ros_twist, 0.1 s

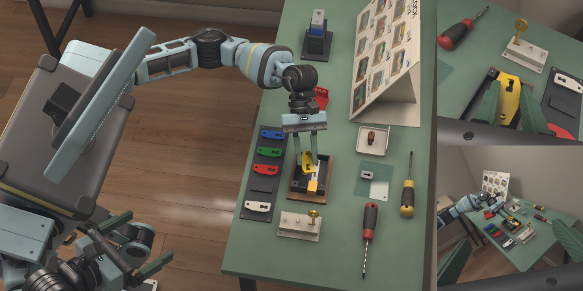R 403 -263 1255, 54 79 -29, 82 -57 -1, 110. L 643 179 930, 21 -74 -64, -96 -27 0, 27. Base. Camera 765 -792 2355, -20 55 -81, 97 22 -9

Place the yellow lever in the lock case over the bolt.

right_twist: {linear: {x: 0.000, y: 0.000, z: 0.000}, angular: {x: 0.00, y: 0.00, z: 0.00}}
right_gripper: {position: 0.110}
left_twist: {linear: {x: 0.045, y: 0.031, z: -0.049}, angular: {x: -0.01, y: -0.02, z: -0.68}}
left_gripper: {position: 0.000}
cmd_vel: {linear: {x: 0.000, y: 0.000}, angular: {z: 0.00}}
